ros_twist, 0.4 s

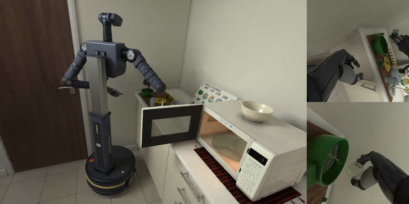R 484 -205 131, 88 -7 -46, 8 100 0, 42, tips 15 18 124, 24 75 125, 6 75 125, -10 43 56, -22 42 50. L 240 8 61, -1 -98 -18, -84 -9 53, 10, tips 15 -30 124, 15 -64 125, 6 -44 74, -10 -40 66, -22 -39 59. Base. Camera -1109 -837 701, 86 30 -41, 36 -93 6

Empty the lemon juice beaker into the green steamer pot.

right_twist: {linear: {x: -0.008, y: 0.001, z: 0.002}, angular: {x: -0.02, y: -0.13, z: 0.00}}
right_gripper: {position: 0.027}
right_thumb: {thumb_x: 0.000, thumb_y: 0.000, thumb_z: 0.000}
right_index: {index_x: 0.000, index_y: 0.000, index_z: 0.000}
right_middle: {middle_x: 0.000, middle_y: 0.000, middle_z: 0.000}
right_ring: {ring_x: 0.000, ring_y: 0.000, ring_z: 0.000}
right_little: {little_x: 0.000, little_y: 0.000, little_z: 0.000}
left_twist: {linear: {x: 0.000, y: 0.000, z: 0.000}, angular: {x: 0.00, y: 0.00, z: 0.00}}
left_gripper: {position: 0.010}
left_thumb: {thumb_x: 0.000, thumb_y: 0.000, thumb_z: 0.000}
left_index: {index_x: 0.000, index_y: 0.000, index_z: 0.000}
left_middle: {middle_x: 0.000, middle_y: 0.000, middle_z: 0.000}
left_ring: {ring_x: 0.000, ring_y: 0.000, ring_z: 0.000}
left_little: {little_x: 0.000, little_y: 0.000, little_z: 0.000}
cmd_vel: {linear: {x: 0.000, y: 0.000}, angular: {z: 0.000}}
